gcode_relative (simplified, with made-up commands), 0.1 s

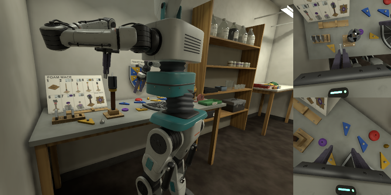R 466 -139 908, 37 9 -92, 24 -97 0, 78. L 375 209 1073, 24 -4 -97, -20 -98 -1, 6. Base. Camera -383 644 1100, 67 -71 -21, -72 -69 3

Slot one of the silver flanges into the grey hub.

T2 G91 G1 X-0.7 Y-16.3 Z8.0 A0.1 B0.2 C0.5 S0.0
